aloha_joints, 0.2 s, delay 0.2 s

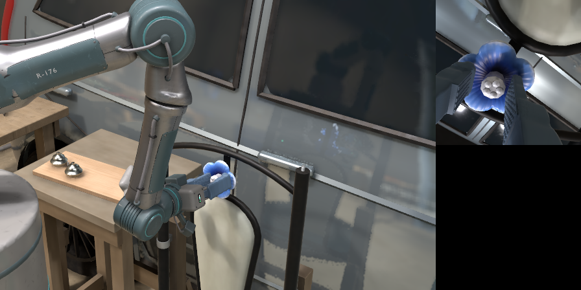R joints 67 66 127 137 91 153, 388 -415 905, 90 -40 -15, 34 89 -30, 38. Torso joints 261. Base. Camera -802 -616 1623, 88 14 -46, 17 -99 3
[1.173, 1.149, 2.220, 2.394, 1.589, 2.676, 0.42, 0.261, 0.000, 0.000, 0.000]

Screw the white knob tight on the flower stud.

[1.196, 1.175, 2.190, 2.377, 1.584, 1.778, 0.42, 0.261, 0.000, 0.000, 0.000]
